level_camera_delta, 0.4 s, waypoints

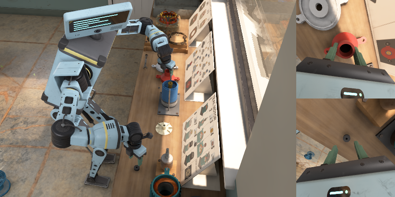R -65 1279 922, 0 100 0, 71 0 -70, 53. L 130 1292 1632, 15 97 19, 76 1 -65, 48. Base. Camera 1360, 0 68 73, 100 0 0

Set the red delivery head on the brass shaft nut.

R499500500500500500500 L500410489499536499490 B500500500
